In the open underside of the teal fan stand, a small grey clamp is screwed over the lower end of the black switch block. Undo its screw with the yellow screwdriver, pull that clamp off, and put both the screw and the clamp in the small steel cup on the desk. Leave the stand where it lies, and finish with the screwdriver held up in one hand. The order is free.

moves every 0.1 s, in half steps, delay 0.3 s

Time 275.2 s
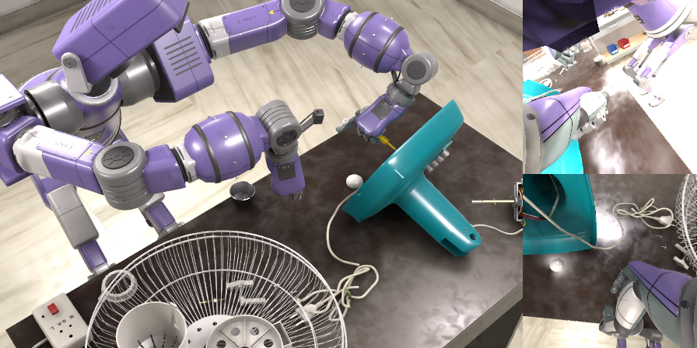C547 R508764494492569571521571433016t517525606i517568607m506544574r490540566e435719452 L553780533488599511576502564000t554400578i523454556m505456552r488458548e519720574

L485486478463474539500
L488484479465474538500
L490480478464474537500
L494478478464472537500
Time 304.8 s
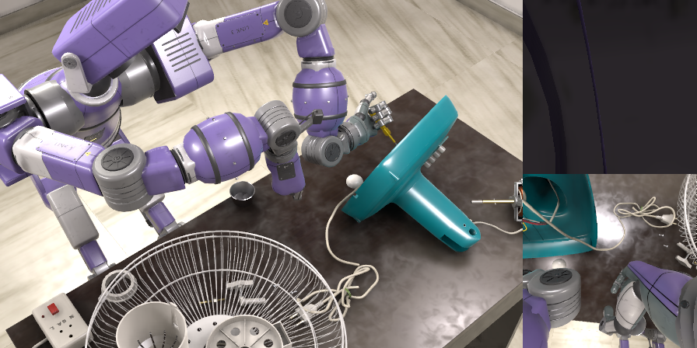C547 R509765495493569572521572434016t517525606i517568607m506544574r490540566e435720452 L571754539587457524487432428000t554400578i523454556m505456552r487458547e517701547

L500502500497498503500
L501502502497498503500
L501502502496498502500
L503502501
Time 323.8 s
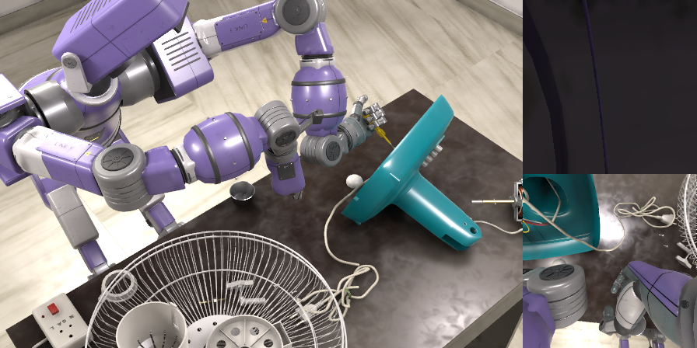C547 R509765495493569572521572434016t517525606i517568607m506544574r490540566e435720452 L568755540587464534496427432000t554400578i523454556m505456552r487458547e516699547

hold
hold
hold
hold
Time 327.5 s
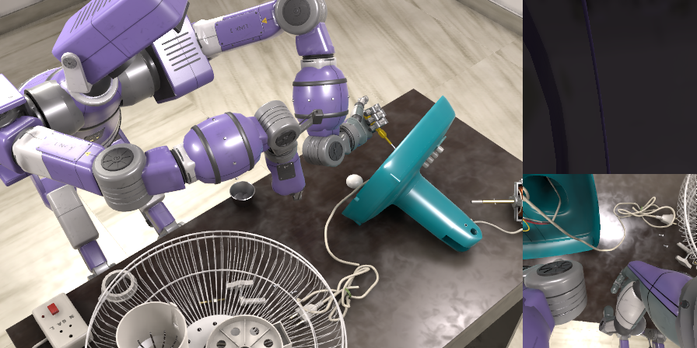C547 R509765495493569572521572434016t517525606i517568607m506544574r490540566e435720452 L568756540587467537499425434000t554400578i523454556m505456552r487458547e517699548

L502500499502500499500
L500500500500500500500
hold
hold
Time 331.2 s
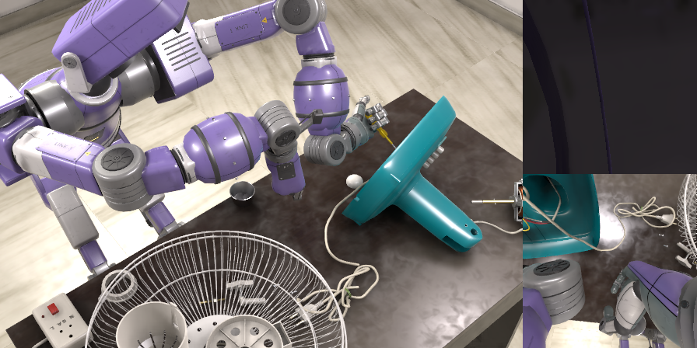C547 R509765495493569572521572434016t517525606i517568607m506544574r490540566e435720452 L569755540587465534497426432000t554400578i523454556m505456552r487458547e517699547

L502506504492494510500
L503506505488492512500
L502506504488492512500
L502506504490494511500
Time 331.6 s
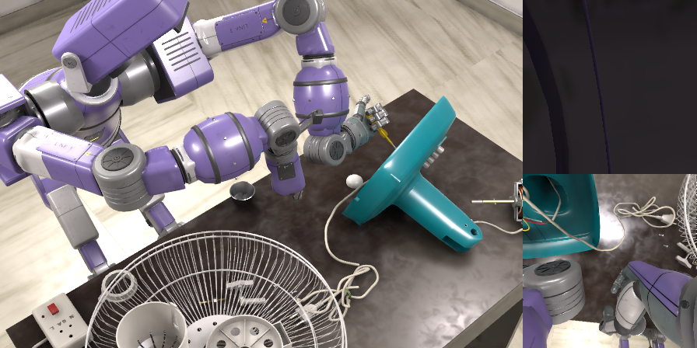C547 R509765495493569572521572434016t517525606i517568607m506544574r490540566e435720452 L569756540588469537501424435000t554400578i523454556m505456552r487458547e517699548

L503504501492494510500
L503506501492494510500
L502506504492494510500
L502504504491494509500
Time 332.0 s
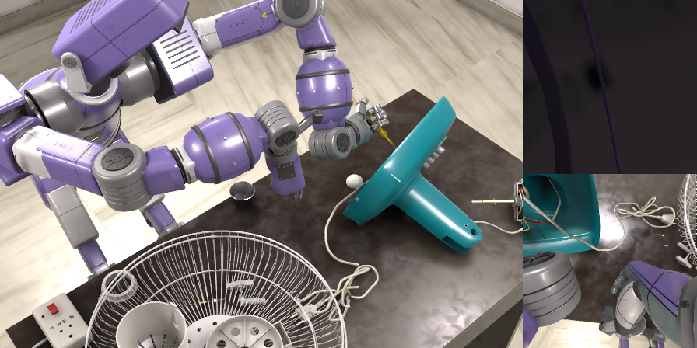C547 R509765495493569572521572434016t517525606i517568607m506544574r490540566e435720452 L570758541588479543510420441000t554400578i523454556m505456552r487458547e516699552

L501504502491494509500
L501504502493496508500
L501504502494496507500
hold
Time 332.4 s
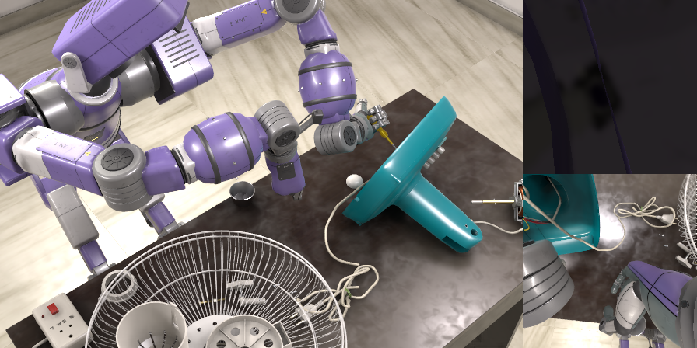C547 R509765495493569572521572434016t517525606i517568607m506544574r490540566e435720452 L570759542587489548519418447000t554400578i523454556m505456552r487458547e516699554

hold
L502500499
hold
L502500499501500497500
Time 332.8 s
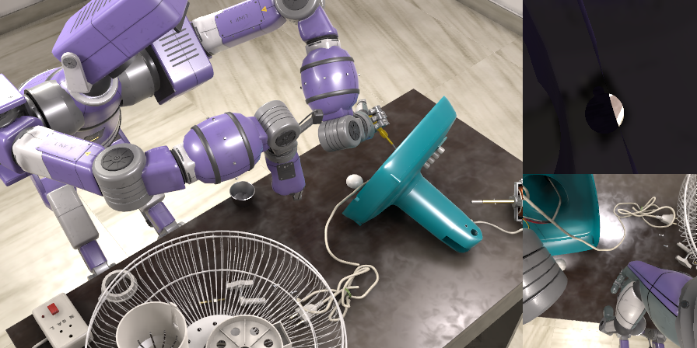C547 R509765495493569572521572434016t517525606i517568607m506544574r490540566e435720452 L570760542587493549522417449000t554400578i523454556m505456552r487458547e516699556

L499496498508506490500
L497492495515510480500
L497490493520512476500
L497488493522512472500
L497490493521512473500
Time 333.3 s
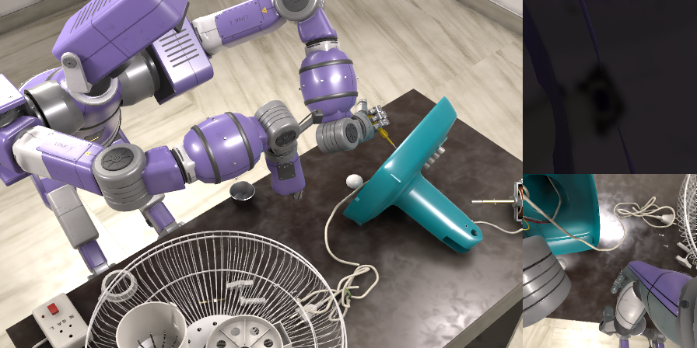C547 R509765495493569572521572434016t517525606i517568607m506544574r490540566e435720452 L570758541588481544511419442000t554400578i523454556m505456552r487458547e516699553

L495494494517510475500
L494498496510508480500
L494500496507506481500
L496500495506504484500
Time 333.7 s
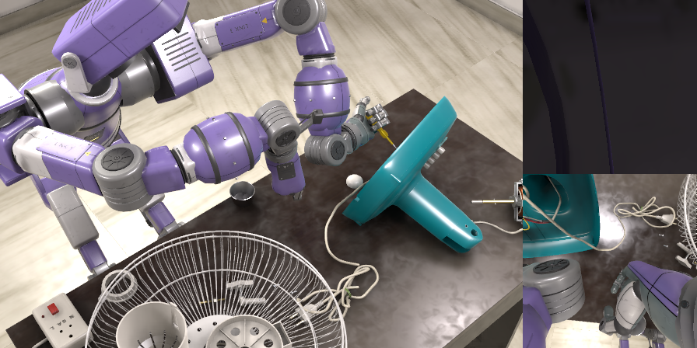C547 R509765495493569572521572434016t517525606i517568607m506544574r490540566e435720452 L569756540586461533493427432000t554400578i523454556m505456552r487458547e517700545

L497500497507504486500
L497500499506504489500
L497500499504502489500
hold
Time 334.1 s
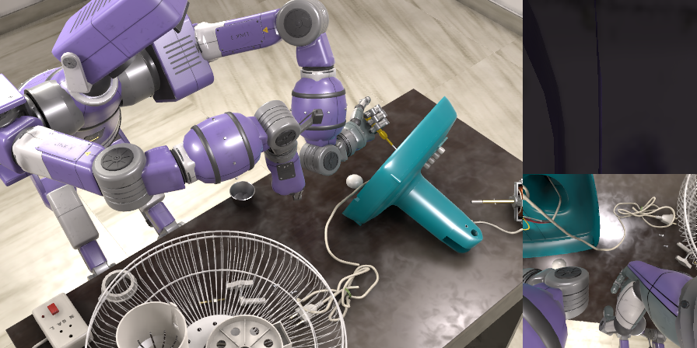C547 R509765495493569572521572434016t517525606i517568607m506544574r490540566e435720452 L568755539581449528482432429000t554400578i523454556m505456552r487458547e517703541

L500500500498500501500
hold
hold
hold
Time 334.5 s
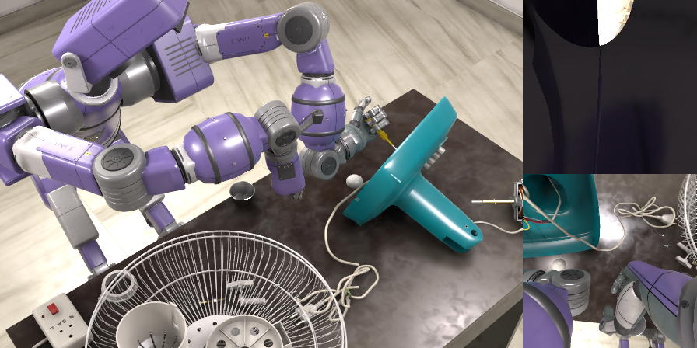C547 R509765495493569572521572434016t517525606i517568607m506544574r490540566e435720452 L567755539580446526478434429000t554400578i523454556m505456552r487458547e518704540

L503500501496494511500
L505498502490488522500
L507496501488486527500
L507496501490488527500
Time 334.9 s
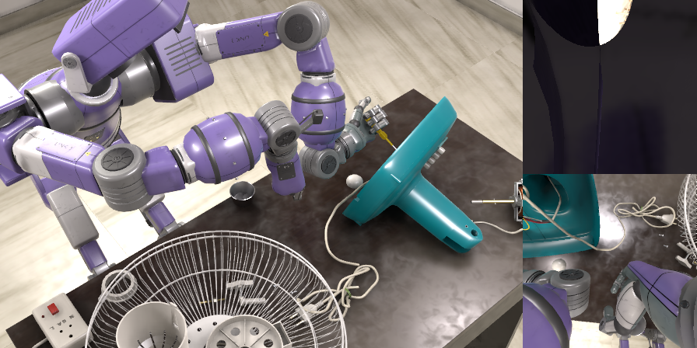C547 R509765495493569572521572434016t517525606i517568607m506544574r490540566e435720452 L568755539582451530484431429000t554400578i523454556m505456552r487458547e517703541

L504498500494494516500
hold
hold
L498498501
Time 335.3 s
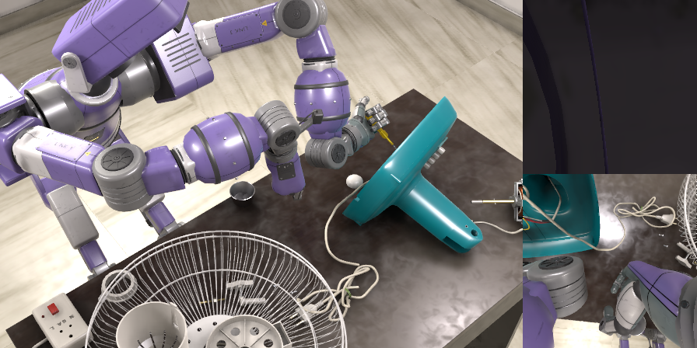C547 R509765495493569572521572434016t517525606i517568607m506544574r490540566e435720452 L569755539586465538499426433000t554400578i523454556m505456552r487458547e517700545

hold
L499498503
hold
hold
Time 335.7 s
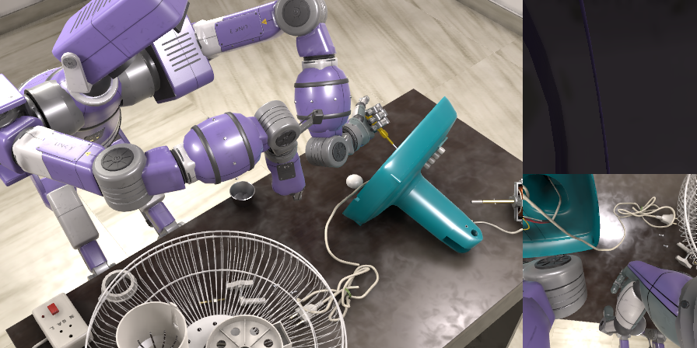C547 R509765495493569572521572434016t517525606i517568607m506544574r490540566e435720452 L569755539586465538499426433000t554400578i523454556m505456552r487458547e516699546

L498498501
hold
L500500500
hold
hold
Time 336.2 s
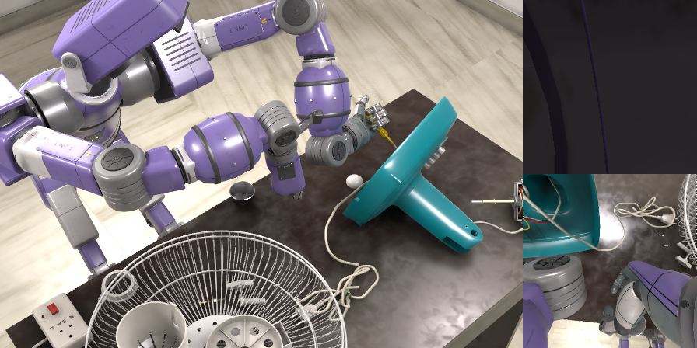C547 R509765495493569572521572434016t517525606i517568607m506544574r490540566e435720452 L569755540586465538499426433000t554400578i523454556m505456552r487458547e516699546

hold
L500502500
hold
L502502499
hold
L501502497
L501500497504500498500
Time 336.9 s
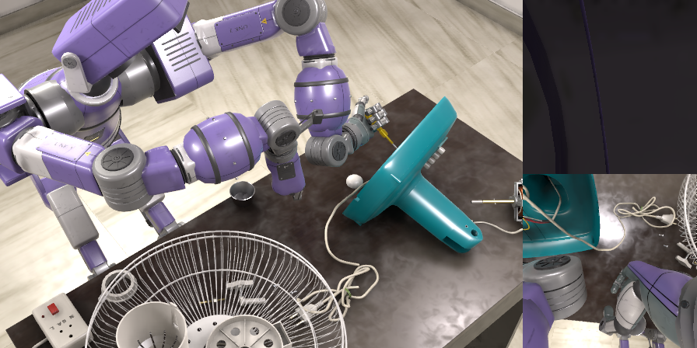C547 R509765495493569572521572434016t517525606i517568607m506544574r490540566e435720452 L569755540586465538499426433000t554400578i523454556m505456552r487458547e517699546

L501498497505502497500
L502500499500500500500
L502504499493498503500
L502504499495498503500
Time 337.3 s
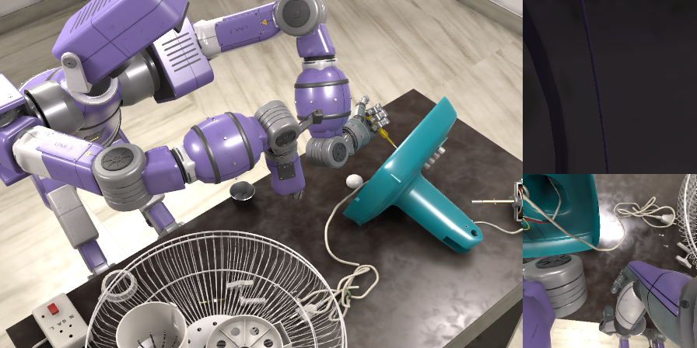C547 R509765495493569572521572434016t517525606i517568607m506544574r490540566e435720452 L569755539586463536498427431000t554400578i523454556m505456552r487458547e517700545

L502500499500498500500
hold
L502500499
hold
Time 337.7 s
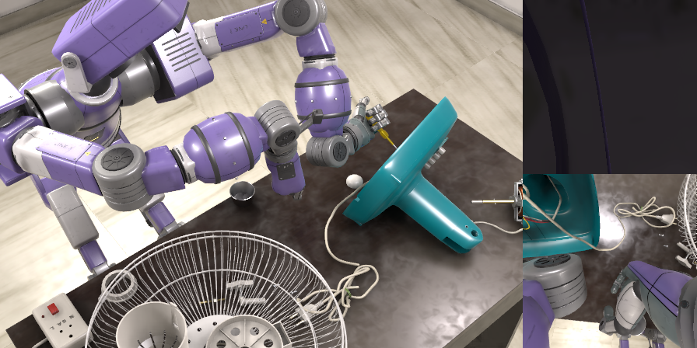C547 R509765495493569572521572434016t517525606i517568607m506544574r490540566e435720452 L569756539586466538500426433000t554400578i523454556m505456552r487458547e517700546

hold
L497502499498498496500
L492504502497496495500
L485508500495490489500
L478510501492486482500
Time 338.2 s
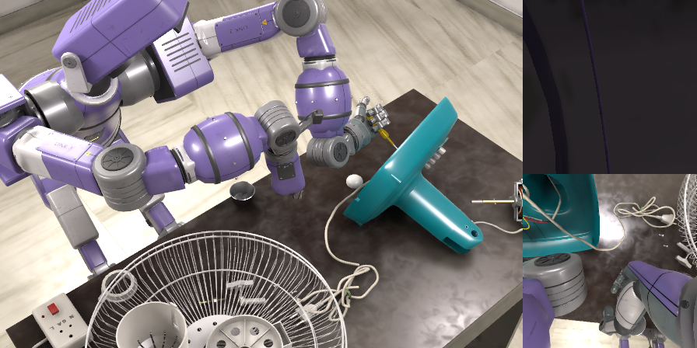C547 R509765495493569572521572434016t517525606i517568607m506544574r490540566e435720452 L569756539585465539499425434000t554400578i523454556m505456552r487458547e517700545

L480512500492486484500
L487510500494490487500
L493504499497494493500
L497502499
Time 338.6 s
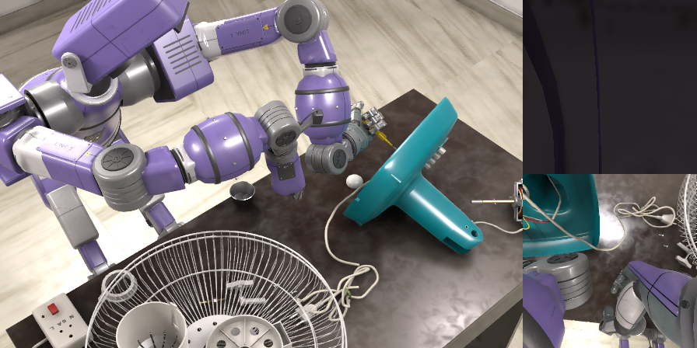C547 R509765495493569572521572434016t517525606i517568607m506544574r490540566e435720452 L565758540577458548497422437000t554400578i523454556m505456552r487458547e518703542

hold
hold
hold
L502500499
hold
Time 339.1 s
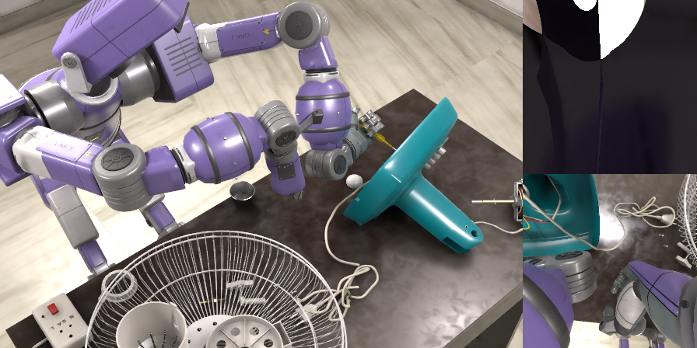C547 R509765495493569572521572434016t517525606i517568607m506544574r490540566e435720452 L564758539576457550496422438000t554400578i523454556m505456552r487458547e518704541

hold
L502500499502500499500
L501500497503502497500
L499500498501500497500
L500502500496498502500
L500504500494496505500
L501504502494496505500
L502500499498500501500
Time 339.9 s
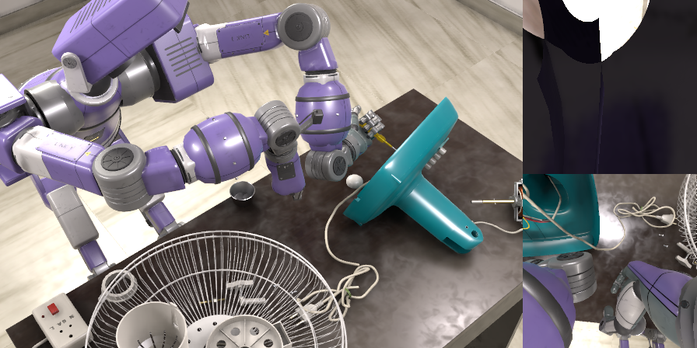C547 R509765495493569572521572434016t517525606i517568607m506544574r490540566e435720452 L564758539575456549495422437000t554400578i523454556m505456552r487458547e518704541

L504498498505502496500
hold
hold
L500500500
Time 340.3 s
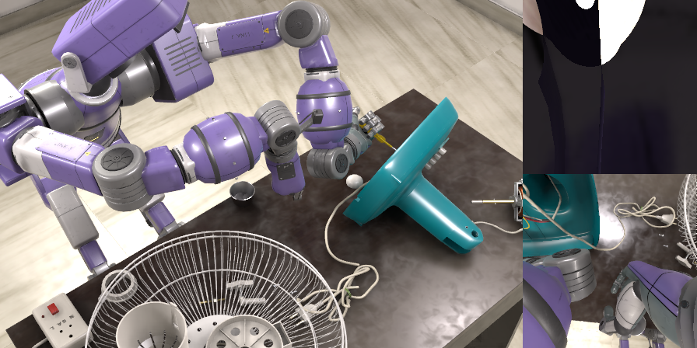C547 R509765495493569572521572434016t517525606i517568607m506544574r490540566e435720452 L564758539576458550497421439000t554400578i523454556m505456552r487458547e518704541

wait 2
L501502502497498503500
L501502502494496505500
L503498501498498501500
L502494499505502496500
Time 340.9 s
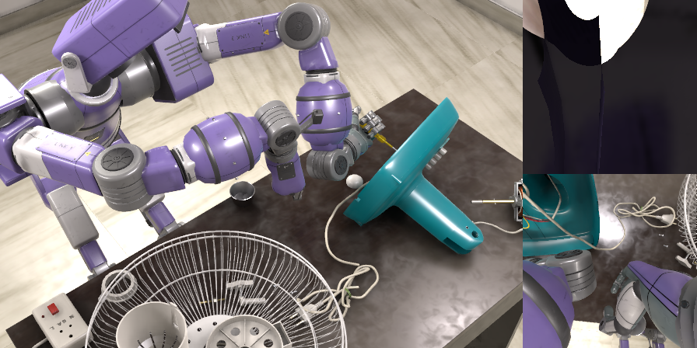C547 R509765495493569572521572434016t517525606i517568607m506544574r490540566e435720452 L564759539576458550497421439000t554400578i523454556m505456552r487458547e518704541

L501494497510506493500
L501496497510504493500
L502500499502500499500
L501504502493498503500
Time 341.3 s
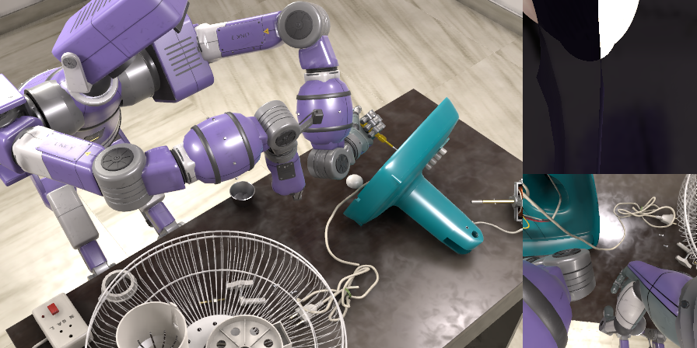C547 R509765495493569572521572434016t517525606i517568607m506544574r490540566e435720452 L565757539575455548494423436000t554400578i523454556m505456552r487458547e518704541

L501504502492496506500
L500504500494496505500
L499502498498498501500
L501500497503502497500
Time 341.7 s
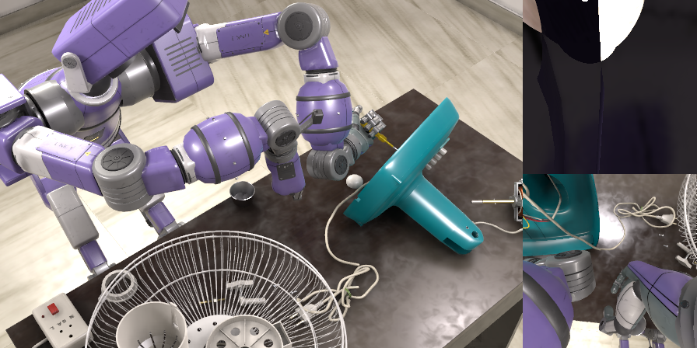C547 R509765495493569572521572434016t517525606i517568607m506544574r490540566e435720452 L565758539576458550498421439000t554400578i523454556m505456552r487458547e518704541

hold
L500500500502500499500
L500500500
hold
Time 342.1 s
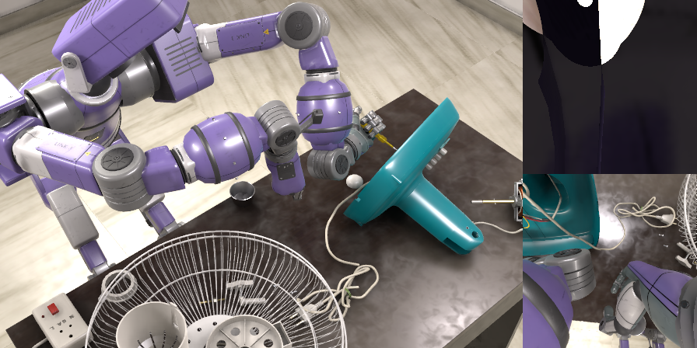C547 R509765495493569572521572434016t517525606i517568607m506544574r490540566e435720452 L565758539576457550496422438000t554400578i523454556m505456552r487458547e518704541

hold
L500502500496498502500
L500502500494496505500
L501502502492496506500
L501502502494496505500
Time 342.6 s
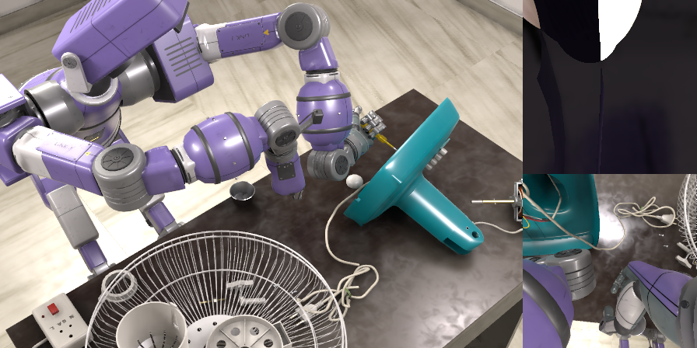C547 R509765495493569572521572434016t517525606i517568607m506544574r490540566e435720452 L565758539576459551498421439000t554400578i523454556m505456552r487458547e518704541

L501500497502500499500
L502496495509506491500
L502496495511506490500
L501496497509504491500
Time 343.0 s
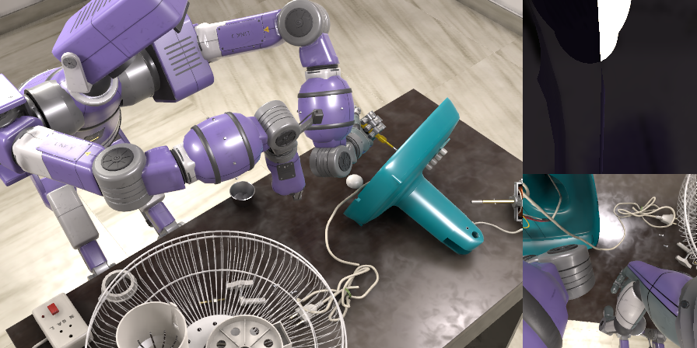C547 R509765495493569572521572434016t517525606i517568607m506544574r490540566e435720452 L565759539576460552499420440000t554400578i523454556m505456552r487458547e518704542

hold
hold
L500500500500500500500
hold
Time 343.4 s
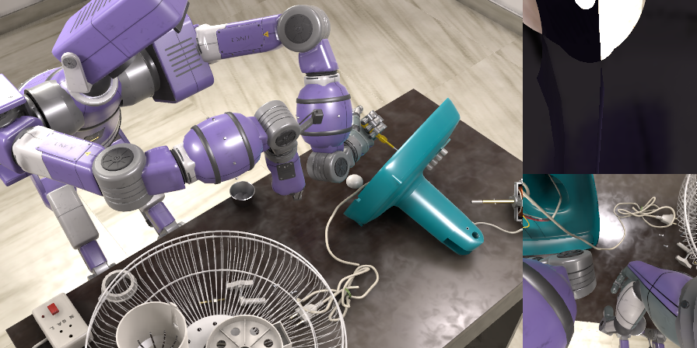C547 R509765495493569572521572434016t517525606i517568607m506544574r490540566e435720452 L565758538575454547493424436000t554400578i523454556m505456552r487458547e518705539

hold
L501504502492496506500
L500508504484492514500
L500508504483490515500
L500508504484492512500
L501506502487494510500
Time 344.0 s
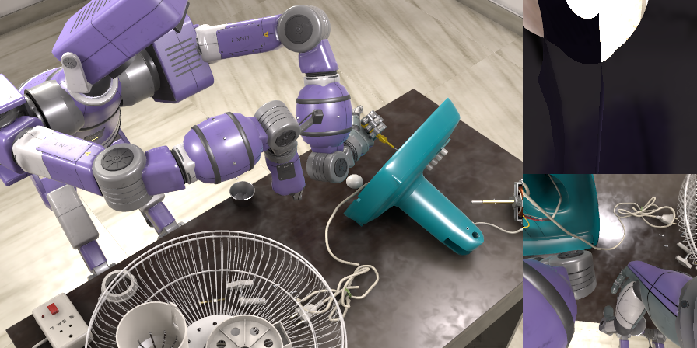C547 R509765495493569572521572434016t517525606i517568607m506544574r490540566e435720452 L565759539576460551499420440000t554400578i523454556m505456552r487458547e518704541

L499506503489494510500
L501506502487494510500
L500504500488494508500
L500502500496498502500
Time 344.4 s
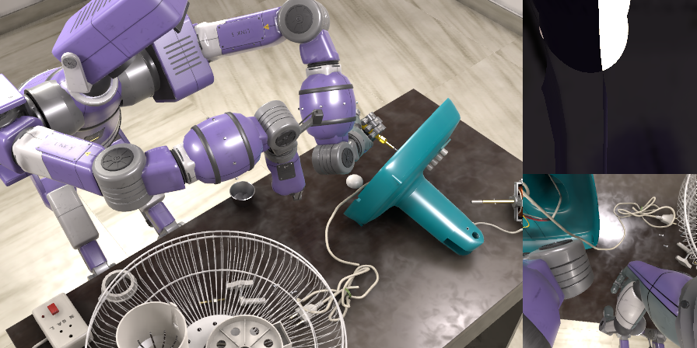C547 R509765495493569572521572434016t517525606i517568607m506544574r490540566e435720452 L565760540576471558507415447000t554400578i523454556m505456552r487458547e518703545

L502500499505502497500
L502498499
hold
L500500500
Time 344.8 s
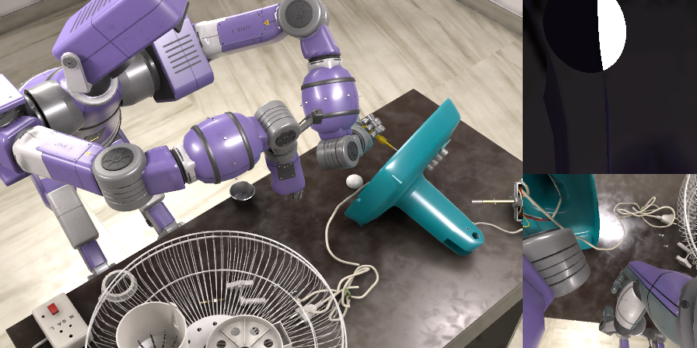C547 R509765495493569572521572434016t517525606i517568607m506544574r490540566e435720452 L565761540576477561512413452000t554400578i523454556m505456552r487458547e518703546

hold
L500500500501500497500
L501494497508504490500
L501490497518508483500
L500490496523510478500
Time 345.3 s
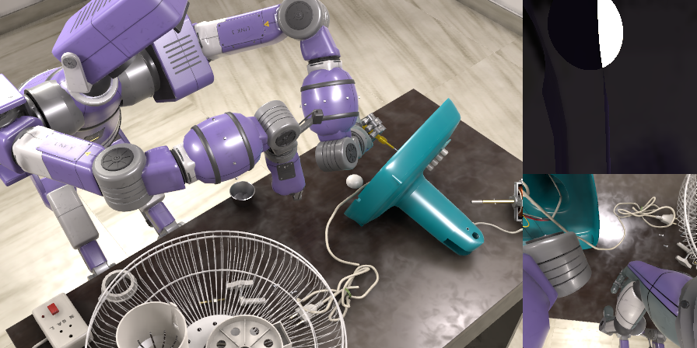C547 R509765495493569572521572434016t517525606i517568607m506544574r490540566e435720452 L565761540576474560510414450000t554400578i523454556m505456552r487458547e518703546

L500492496521510479500
L500494496514506487500
hold
L502502499495498504500
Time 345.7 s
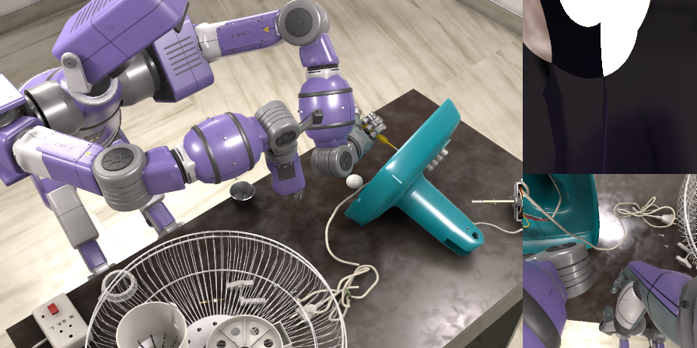C547 R509765495493569572521572434016t517525606i517568607m506544574r490540566e435720452 L565758539574456550495421438000t554400578i523454556m505456552r487458547e518704540

L503506501491498509500
L502500499503500497500
L497494495516504486500
L500496496509502491500
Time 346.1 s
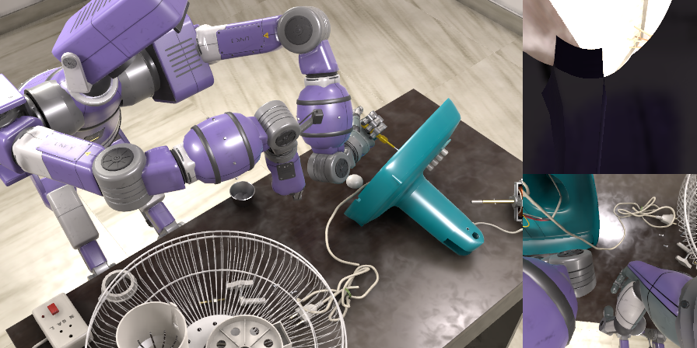C547 R509765495493569572521572434016t517525606i517568607m506544574r490540566e435720452 L565758539575456550495422438000t554400578i523454556m505456552r487458547e518704540

L503502501495498504500
hold
hold
L500502500498500501500
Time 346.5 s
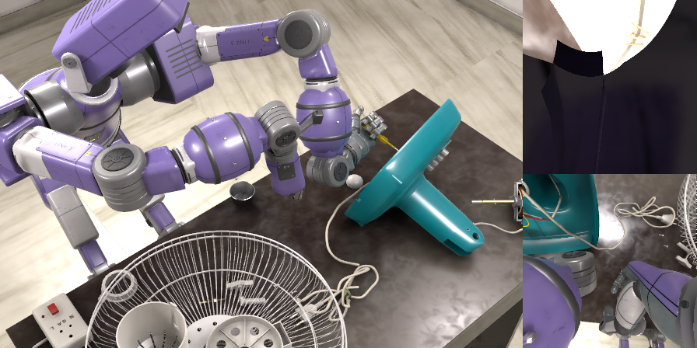C547 R509765495493569572521572434016t517525606i517568607m506544574r490540566e435720452 L565758538573451547491425435000t554400578i523454556m505456552r487458547e518705538

hold
hold
L498502501498500496500
L496504502496500495500
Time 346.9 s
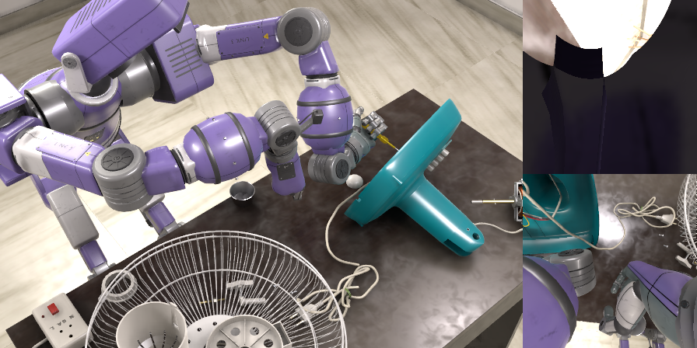C547 R509765495493569572521572434016t517525606i517568607m506544574r490540566e435720452 L565758538574454548493423437000t554400578i523454556m505456552r487458547e518705539

L496506500496498495500
L496508500495498494500
L497508499495500494500
L498506501495500494500
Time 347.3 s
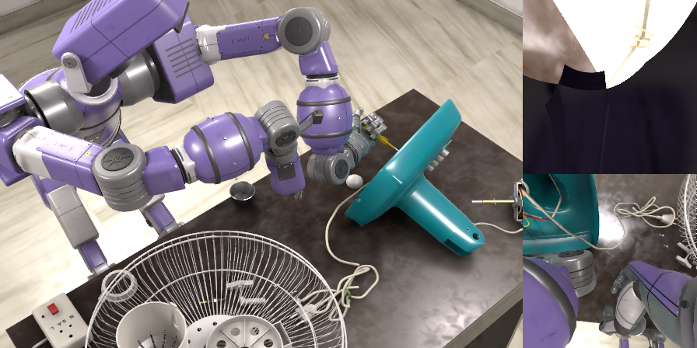C547 R509765495493569572521572434016t517525606i517568607m506544574r490540566e435720452 L565759539573453550491422439000t554400578i523454556m505456552r487458547e518706538

L498504501
hold
hold
L499500498
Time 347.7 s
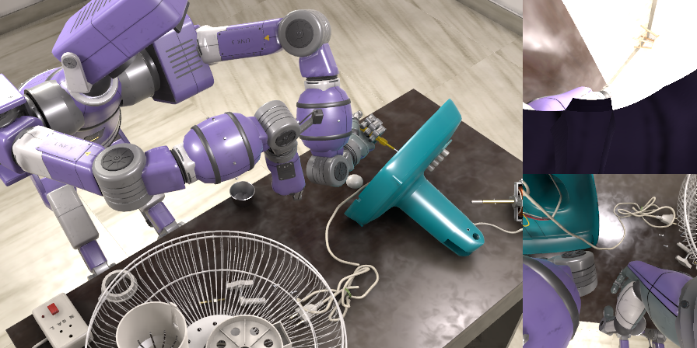C547 R509765495493569572521572434016t517525606i517568607m506544574r490540566e435720452 L564760539571451552488420441000t554400578i523454556m505456552r487458547e518707538

hold
hold
hold
L503496501502502504500
L505492502505502506500
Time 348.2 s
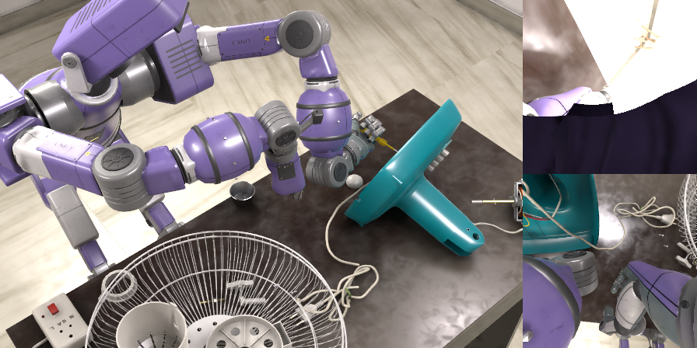C547 R509765495493569572521572434016t517525606i517568607m506544574r490540566e435720452 L564760539570451552488420441000t554400578i523454556m505456552r487458547e518707538

L507490501506504508500
L509488500507504510500
L509490500507504510500
L506494499
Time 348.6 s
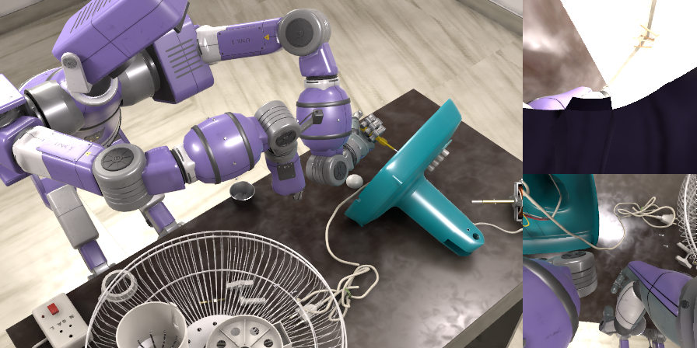C547 R509765495493569572521572434016t517525606i517568607m506544574r490540566e435720452 L565759539573453549490421439000t554400578i523454556m505456552r487458547e518705539

hold
hold
hold
hold
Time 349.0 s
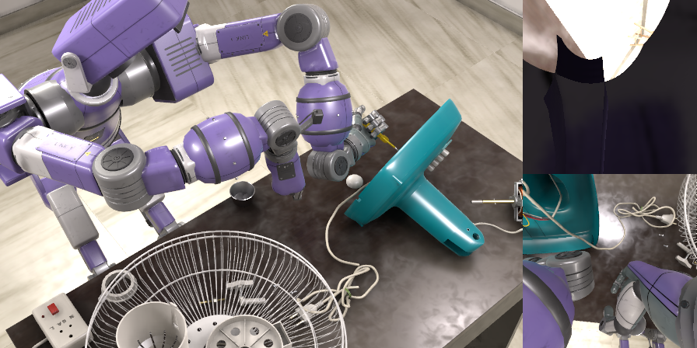C547 R509765495493569572521572434016t517525606i517568607m506544574r490540566e435720452 L566758538576455546492423437000t554400578i523454556m505456552r487458547e518704540

hold
L498498501
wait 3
L499498498506502495500
L500498496511504490500
L500498496511504490500
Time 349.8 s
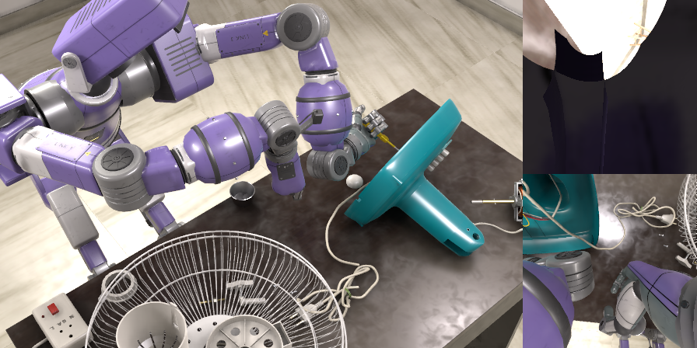C547 R509765495493569572521572434016t517525606i517568607m506544574r490540566e435720452 L566757539576455546492423437000t554400578i523454556m505456552r487458547e517704540

L498496496508502494500
L499498498506502495500
L499498498505502496500
L501498497505500496500
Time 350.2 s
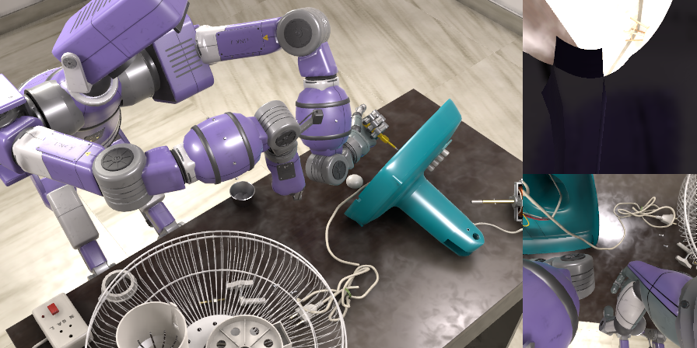C547 R509765495493569572521572434016t517525606i517568607m506544574r490540566e435720452 L566757538574447541487428432000t554400578i523454556m505456552r487458547e517705536

L498498496505500496500
L500502500498500501500
L501504502492498506500
L502502504493498508500
